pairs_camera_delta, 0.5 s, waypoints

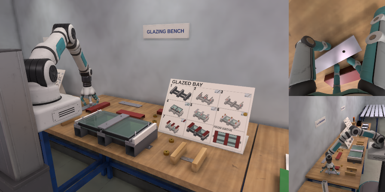R -406 72 1503, 2 95 30, 88 12 -46, 61, tips 0 -38 140, 113 -36 129, 22 31 140, -23 31 140, -111 -36 131. Base. Camera 512, -2 -95 -30

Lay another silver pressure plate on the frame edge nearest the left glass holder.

position x=+0 y=+8 z=+2 rotation rx=-0.2 ry=+0.1 rz=-0.1 grip=-14 thumb thumb_x=+0 thumb_y=+5 thumb_z=-5 index index_x=+0 index_y=+0 index_z=+0 middle middle_x=-4 middle_y=-7 middle_z=-7 ring ring_x=+4 ring_y=-5 ring_z=-6 little little_x=-2 little_y=-1 little_z=-2 | base forward=-1 left=-1 turn_left=+0.0
